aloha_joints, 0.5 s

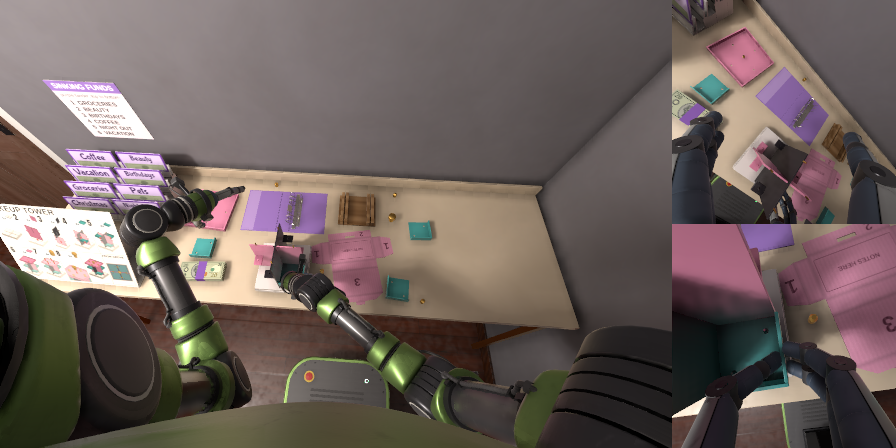R joints -51 1 79 11 -33 129, 415 139 85, 44 -1 -90, -6 -100 -2, 0, tips 0 -9 144, 12 6 146, -12 8 146. L joints 34 -4 121 57 -82 96, 518 358 340, 55 1 -83, 55 -76 35, 126, tips 0 75 145, 12 -74 147, -12 -74 147. Torso joints 797. Base. Camera 99 6 1006, 50 4 -87, 7 -100 0
[0.599, -0.076, 2.111, 1.003, -1.424, 1.682, 1.00, 0.000, 0.075, 0.145, 0.012, -0.074, 0.147, -0.012, -0.074, 0.147, -0.898, 0.012, 1.375, 0.186, -0.572, 2.257, 0.00, 0.000, -0.009, 0.144, 0.012, 0.006, 0.146, -0.012, 0.008, 0.146, 0.797, 0.000, 0.000, 0.000]

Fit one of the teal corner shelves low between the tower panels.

[0.599, -0.077, 2.112, 1.003, -1.424, 1.682, 1.00, 0.000, 0.075, 0.145, 0.012, -0.074, 0.147, -0.012, -0.074, 0.147, -0.897, 0.008, 1.391, 0.184, -0.585, 2.259, 0.05, 0.000, -0.014, 0.145, 0.012, 0.010, 0.146, -0.012, 0.012, 0.146, 0.797, 0.000, 0.000, 0.000]
